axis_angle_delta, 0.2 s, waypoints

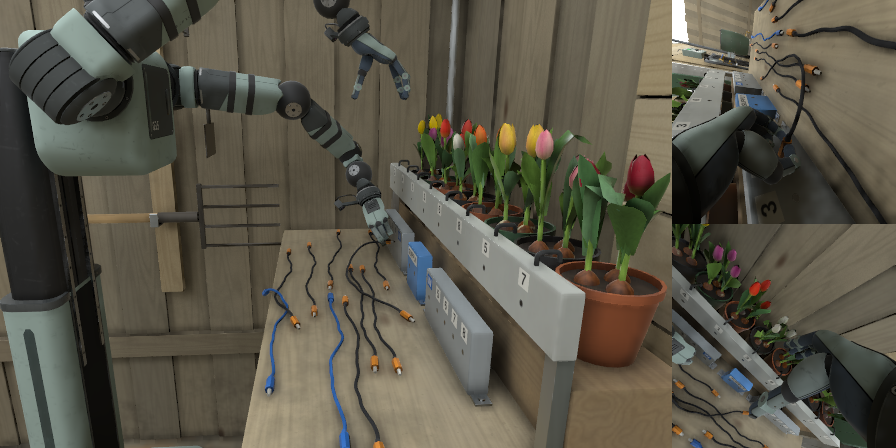R 549 82 1209, 0 0 -100, 100 0 0, 81, tips 13 -10 103, 18 89 104, 3 90 105, -11 90 102. L 591 216 845, 42 -3 -91, 7 100 0, 2, tips 16 -29 90, 15 -48 92, 6 -38 53, -9 -36 47. Base. Camera 405 -891 1198, 5 96 -26, 100 -6 -1

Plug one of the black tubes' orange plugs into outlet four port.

right position: 0.0 0.0 0.0
left position: 0.9 0.0 0.1; rotation: 0.10 -0.94 0.34 0.1; gripper: 0.0; thumb: 0.2 -1.2 -0.5; index: 0.3 1.2 -0.7; middle: 0.0 0.0 0.0; ring: 0.0 0.0 0.0
base: 0.0 0.0 0.0
